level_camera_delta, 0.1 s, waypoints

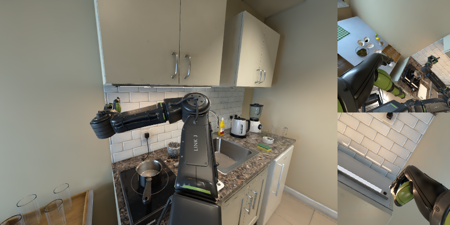R -249 47 551, -13 -72 68, -31 68 66, 0, tips 21 44 80, 18 45 124, 6 44 74, -10 40 66, -22 38 60. L -307 -62 -79, 44 49 75, 88 -38 -27, 96, tips 15 12 123, 21 -106 124, 4 -106 125, -13 -107 122, -28 -104 102. Camera 1472, 0 20 98, 100 0 0

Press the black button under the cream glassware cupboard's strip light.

R532526451500500500500t500501500i499504501m500500500r500500500l500500500 L500500500500500500500
